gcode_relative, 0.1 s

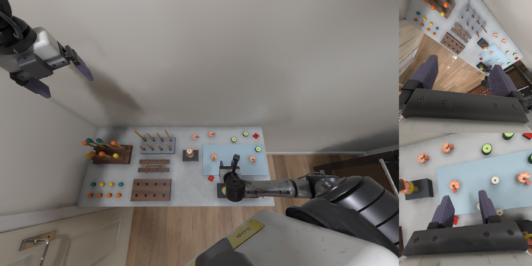R 238 -210 166, 58 -34 -74, -50 -87 0, 48. L 593 134 637, 0 0 -100, 0 -100 0, 94. Base. Head -30 69. Camera 208 -28 925, 31 -18 -93, -50 -86 0

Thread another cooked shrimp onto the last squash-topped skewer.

T1 G91 G1 X19.5 Y0.8 Z-11.6
